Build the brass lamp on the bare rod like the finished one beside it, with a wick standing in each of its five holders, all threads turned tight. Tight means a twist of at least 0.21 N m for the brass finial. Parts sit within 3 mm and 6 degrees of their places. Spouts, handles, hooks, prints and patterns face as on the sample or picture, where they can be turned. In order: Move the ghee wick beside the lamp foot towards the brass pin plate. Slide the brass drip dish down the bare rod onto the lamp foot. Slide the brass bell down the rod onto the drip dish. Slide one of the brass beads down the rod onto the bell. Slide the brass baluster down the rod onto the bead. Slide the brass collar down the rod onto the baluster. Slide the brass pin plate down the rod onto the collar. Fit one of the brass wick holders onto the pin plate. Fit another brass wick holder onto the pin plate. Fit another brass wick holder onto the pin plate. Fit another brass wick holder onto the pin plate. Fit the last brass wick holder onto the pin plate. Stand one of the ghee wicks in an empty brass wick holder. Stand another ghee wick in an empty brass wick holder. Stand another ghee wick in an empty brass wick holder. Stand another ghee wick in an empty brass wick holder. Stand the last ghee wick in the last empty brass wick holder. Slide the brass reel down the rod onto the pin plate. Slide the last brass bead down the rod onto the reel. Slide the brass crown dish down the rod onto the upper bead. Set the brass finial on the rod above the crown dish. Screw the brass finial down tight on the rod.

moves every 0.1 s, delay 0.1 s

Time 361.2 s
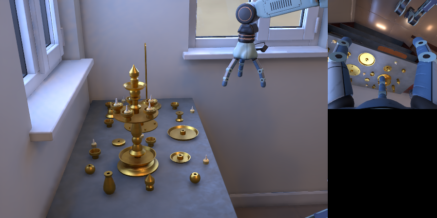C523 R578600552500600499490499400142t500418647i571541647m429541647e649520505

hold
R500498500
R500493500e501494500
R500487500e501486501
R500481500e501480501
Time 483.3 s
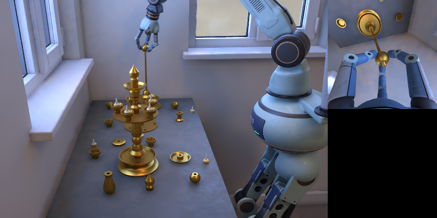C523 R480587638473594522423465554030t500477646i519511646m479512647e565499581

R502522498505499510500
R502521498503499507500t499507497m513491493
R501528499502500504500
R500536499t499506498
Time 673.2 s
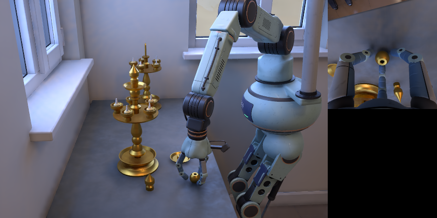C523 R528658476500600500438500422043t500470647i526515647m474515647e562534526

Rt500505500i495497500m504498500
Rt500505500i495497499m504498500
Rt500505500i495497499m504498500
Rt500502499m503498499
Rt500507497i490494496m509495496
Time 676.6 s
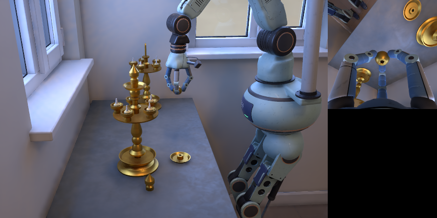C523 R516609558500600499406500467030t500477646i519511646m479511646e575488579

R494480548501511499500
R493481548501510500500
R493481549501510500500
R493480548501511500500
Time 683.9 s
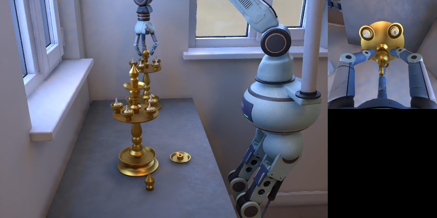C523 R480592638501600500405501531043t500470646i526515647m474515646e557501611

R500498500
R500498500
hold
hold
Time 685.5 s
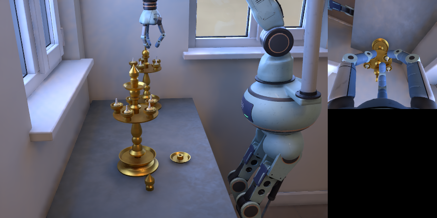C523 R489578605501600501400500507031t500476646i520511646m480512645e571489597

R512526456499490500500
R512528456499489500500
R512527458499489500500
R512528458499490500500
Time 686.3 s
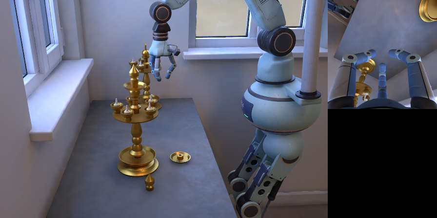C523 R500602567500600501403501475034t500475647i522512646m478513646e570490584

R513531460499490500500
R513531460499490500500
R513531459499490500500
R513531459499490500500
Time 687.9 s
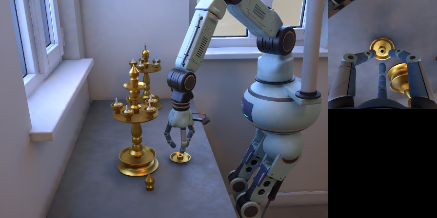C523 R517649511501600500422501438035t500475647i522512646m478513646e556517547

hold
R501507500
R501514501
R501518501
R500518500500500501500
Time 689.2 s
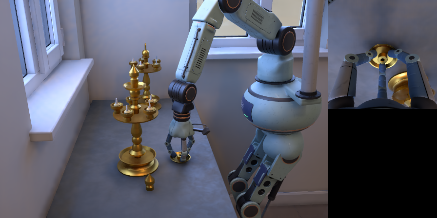C523 R518659512500600500422500438027t500479646i519511646m480511646e553524544

hold
Rt500505500i496498500m499500500
Rt500502500i496498500m499500500
Rt500502498i497498498m505497498
Rt500507496i491495495m511494495
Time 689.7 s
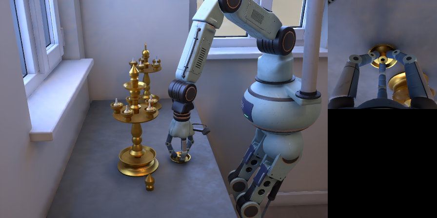C523 R518659512500600500422500438022t500484647i516509647m481511647e553524544

Rt500511494i487492492m515491492
Rt500509496i489493494m512493494
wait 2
R500499500t500509496i488494494
R500496500
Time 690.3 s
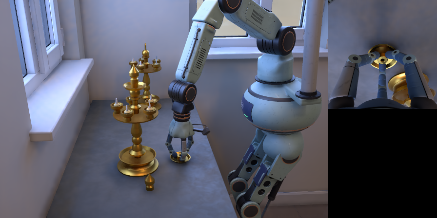C523 R518659512500600500422500438018t500484646i515508645m483510646e553524544

R499488503
R498480507
R496471517
R495464527t500510495i487493493m514492493
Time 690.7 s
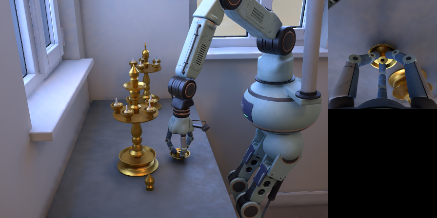C523 R517653514500600500422500438018t500484646i515508645m483510646e555517548

R495463534
R495465538
R496467541500502499500
R497468542501505499500
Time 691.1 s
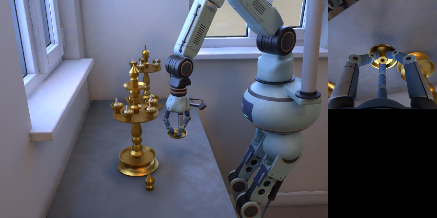C523 R515639527499600500422499438018t500485645i515508645m483510646e558507558

R498469543501507500500
R499470544501508500500
R500471544501509500500
R500471544500510500500
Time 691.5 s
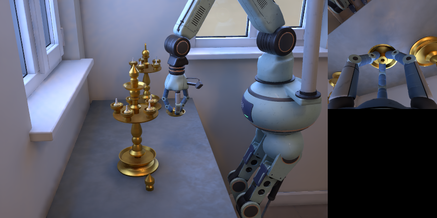C523 R514626546500600500416500445018t500485645i515508645m483510646e564496571

R500471545500510500500
R500472544501510500500
R500472545501510499500
R500472546501511499500
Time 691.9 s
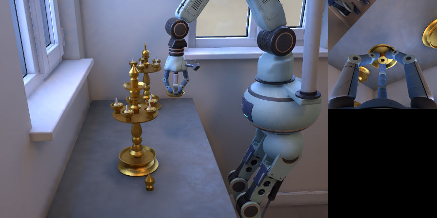C523 R514613565499600499409499458018t500485645i515508645m483510646e573488582

R499472546501511500500
R499473545501511500500
R498473545501511500500
R498473545501511500500
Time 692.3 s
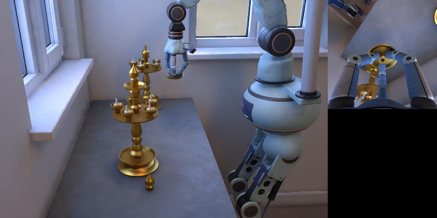C523 R515601585500600500403500474018t500485645i515508645m483510646e581484590

R497474546501512500500
R496474546501512500500m513491493
R496475545501511500500
R495475545501511500500
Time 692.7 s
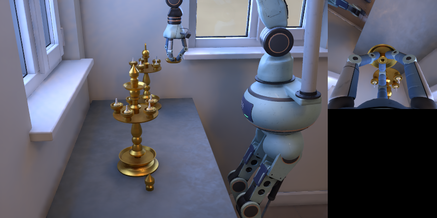C523 R513590606500600500400500491018t500485645i515508645m483509646e587482595

R492475546501511500500
R490476546500510499500
R486478545500510500500
R481479544501510500500
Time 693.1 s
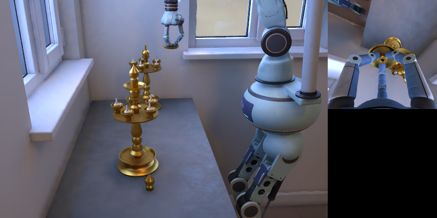C523 R510577628500600499400500509018t500485645i514508645m483509646e584483602

R474482540501509500500
R466486536501509500500
R458493528501508500500
R456499517501507500500
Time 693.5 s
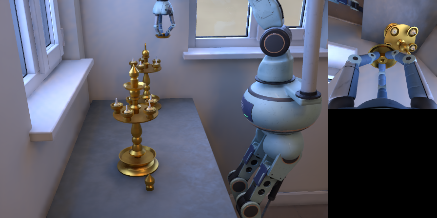C523 R497570645500600500403500523018t500485645i514508645m483509646e571491610

R461503505501506501500
R470505497500504501500
R484504495500502501500
R495502497i488492493m514492493
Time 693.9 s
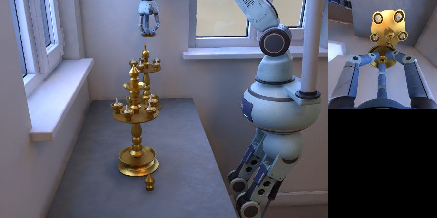C523 R483571647501600500405501530018t500485645i514508645m483509646e562498614

R500499498
hold
hold
hold
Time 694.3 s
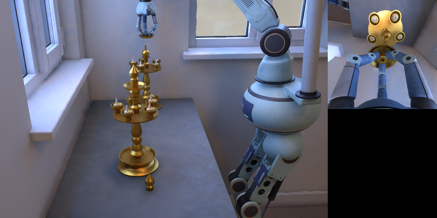C523 R481572646500600500405500531018t500484645i515508645m483509646e561499613

R499502492
R498503484501500500500
R498504479
R498506480
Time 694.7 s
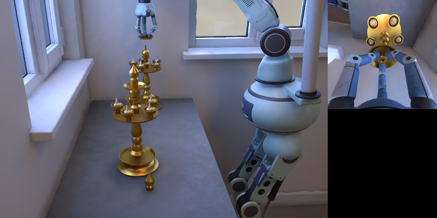C523 R481573641500600501405500531018t500484645i515508645m483509646e561498611

R499508486
R500507494
R500504498
R500501500
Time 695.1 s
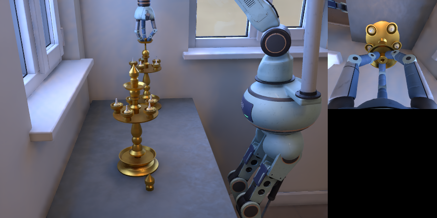C523 R481576637500600501405500531018t500484645i515507645m483509646e561497609

hold
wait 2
R500501500
R500504500
R500505500
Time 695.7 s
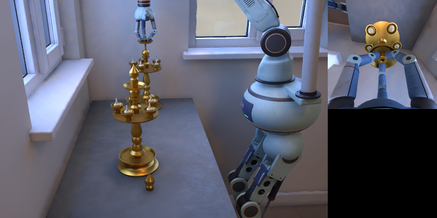C523 R480577637500600501405500531018t500484645i515507645m483509646e561498609

R500505500
R500505499
R500506499
R500505499
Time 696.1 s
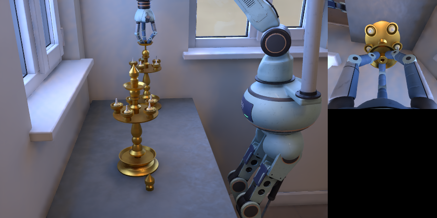C523 R480579637500600501405500531018t500485645i515507645m483509646e561498609

R500505500
R500505500
R500506499
R500506499m514491493
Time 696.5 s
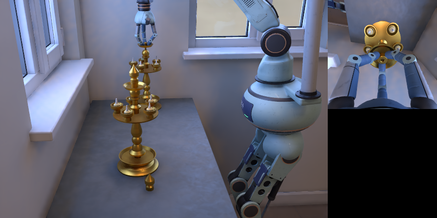C523 R480581637500600501405500531018t500484645i515507645m483509646e560498609

R500505499
R500505499
R500506499
R500506499
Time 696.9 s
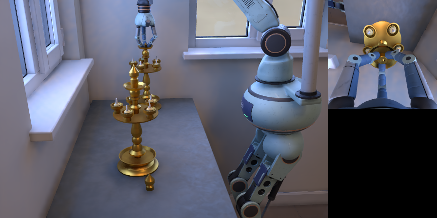C523 R480584637500600501405500531018t500485645i514507645m482509646e560499610

R500505500
R500503500
hold
hold
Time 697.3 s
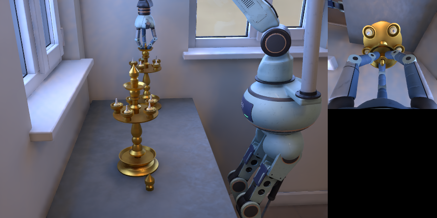C523 R480586637500600501405500531018t500485645i514507645m482509646e559499610

R500500499t500508497i491495496m511493495
Rt500503499i497498499m504498499
Rt500499500i501500500m499500500
Rt500497500i503501500m497501500
Rt500495500i504502500m496502500
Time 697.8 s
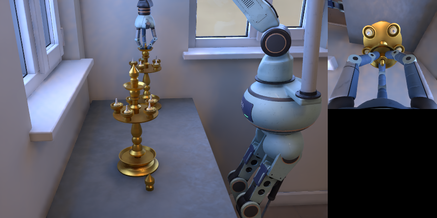C523 R480585637500600501405500531021t500483646i515508646m481510646e559499610

R500500500t500492500i505504500m496503500
Rm496504500
Rt500495501i503503501
Rt500498501m499501500
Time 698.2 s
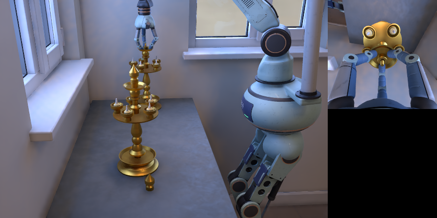C523 R480585637500600501405500531032t500476646i520511646m477512646e559499610

R500499500t500498501i502501501m502499500
R500498500t500501499i498499499m503498499
Rt500503499i497498499m504498499
Rt500499500i501501500m501500500
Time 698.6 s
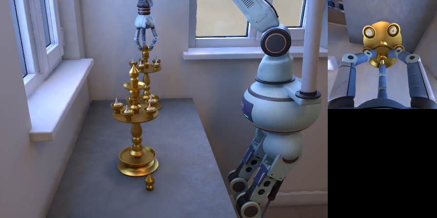C523 R480585637500600501405500531034t500475646i521512646m477513646e559499610

Rt500498501
Rm499501501
R500498499
R502491497501499500500
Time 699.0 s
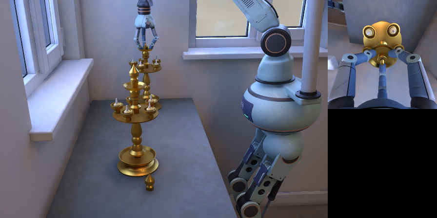C523 R480585637500600501405500531034t500475646i521513646m478513646e560499610

R504484494501497500500t500496500i504502500m496502500
R506482489500496500500
R509483483500495500500
R513485473500493499500
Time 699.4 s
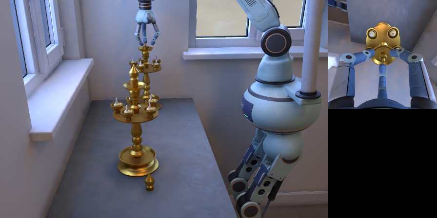C523 R482578633500600502404499526041t500471647i524514646m475515646e562496608

R517487464499491499500
R520491457499489500500
R521495452500487500500
R520500451500487500500
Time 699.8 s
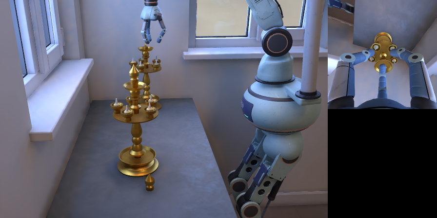C523 R490574617499600502401499512043t500471646i525515646m474515646e571489601

R519503450499486500500
R517506450499485500500
R516509451499484500500
R516511451499484500500
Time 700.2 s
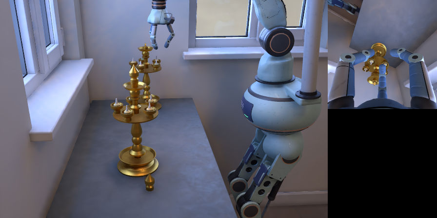C523 R499576592499600501401499486043t500471646i525515646m474515646e581484592

R516512450499484500500
R515514449500483500500
R514515450500482500500
R513515451499482500500
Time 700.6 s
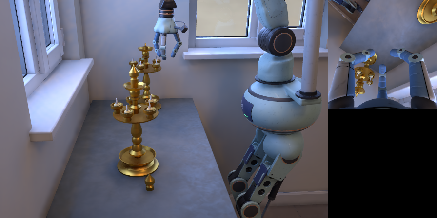C523 R506582570498600502408499462043t500471646i525515646m474515646e584483586

R512517451499482500500
R512518451499482500500
R512518451499482500500
R511519450499482500500
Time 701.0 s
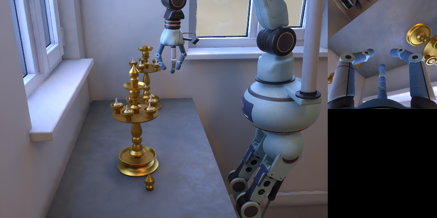C523 R511589549497600501422498438043t500471646i525515646m474515646e582484580

R510520450500482500500
R509520452500482501500
R509520451499481501500
R509521451499481500500
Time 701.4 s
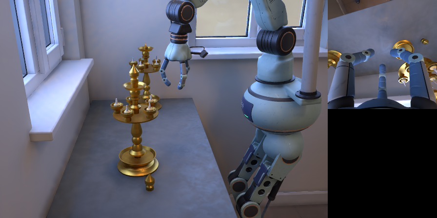C523 R515598527496600500442498419043t500471646i525515646m474515646e577489569

R508522451500482500500
R506522451500483501500
R505523452499483501500
R504524452499483500500
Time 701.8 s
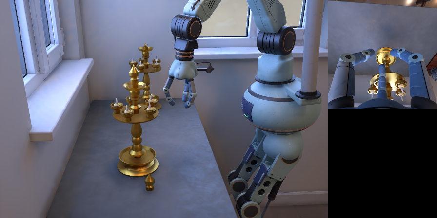C523 R518607508496600500462499407043t500471646i525515646m474515646e573495560

R502524452500483500500
R499525452500484500500
R497525454500485501500
R492527454500485501500
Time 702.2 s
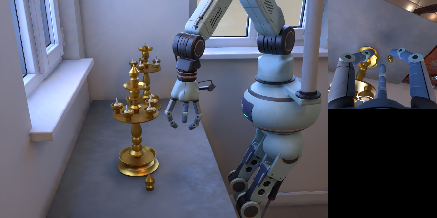C523 R518617488496600500486499401043t500471646i525515646m474515646e568506545

R486527456500485501500
R476528462500486501500
R467527471499487501500
R459526482499488501500
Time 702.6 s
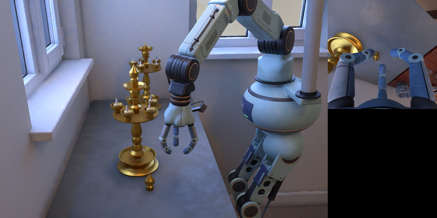C523 R511629470495600500509501400043t500471646i525515646m474515646e563525532

R455523492500490501500
R462519500500492501500
R472516504500494501500
R484509504
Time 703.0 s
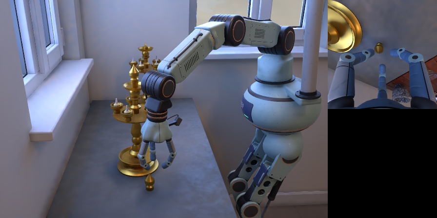C523 R494639466495600500523501403043t500471646i525515646m474515646e554548527

R494504502499499500500
hold
hold
R499500500
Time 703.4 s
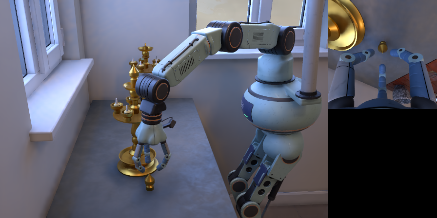C523 R492641467495600499525500403043t500471646i525515646m474515646e552554528

hold
hold
hold
R500509500
R500519500
